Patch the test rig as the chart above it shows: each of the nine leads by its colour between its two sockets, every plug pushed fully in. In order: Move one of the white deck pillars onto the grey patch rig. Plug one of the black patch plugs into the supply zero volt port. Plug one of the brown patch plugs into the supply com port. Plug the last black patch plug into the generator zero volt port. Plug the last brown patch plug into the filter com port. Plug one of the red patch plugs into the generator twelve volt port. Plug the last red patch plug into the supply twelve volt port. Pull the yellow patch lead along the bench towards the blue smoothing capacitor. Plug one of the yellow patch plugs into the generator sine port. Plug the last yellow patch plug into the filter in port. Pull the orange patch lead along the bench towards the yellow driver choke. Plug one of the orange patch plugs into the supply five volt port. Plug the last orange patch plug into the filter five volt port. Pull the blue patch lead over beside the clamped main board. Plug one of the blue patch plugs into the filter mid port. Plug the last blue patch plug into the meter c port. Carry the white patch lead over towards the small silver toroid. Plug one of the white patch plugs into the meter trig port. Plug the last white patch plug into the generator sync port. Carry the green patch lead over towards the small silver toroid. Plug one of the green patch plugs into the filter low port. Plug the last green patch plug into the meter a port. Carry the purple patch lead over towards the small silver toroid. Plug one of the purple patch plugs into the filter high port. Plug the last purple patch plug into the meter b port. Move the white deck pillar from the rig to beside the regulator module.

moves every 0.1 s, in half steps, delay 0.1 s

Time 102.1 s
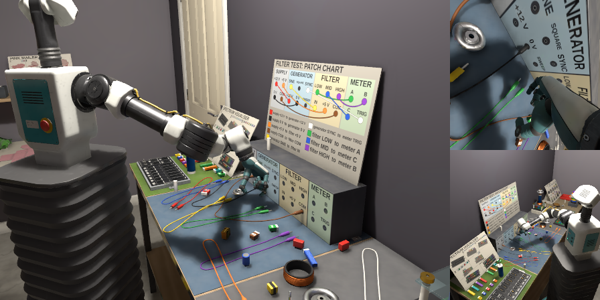C517 R519639541485582445582541540038t516511613i515583614m506543574r490540566l479539559e475567485

R475492516499446533500
R473492517501446532500
R471494514501446532500
R470492513504444532500
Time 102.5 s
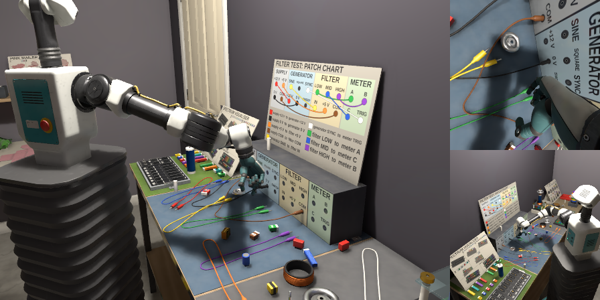C517 R514638544488579440550557565038t516511613i515583614m506543574r490540566l479539559e478561486

R469492508504444532500
R466490505503444530500
R462492503503444530500
R460492500503444530500
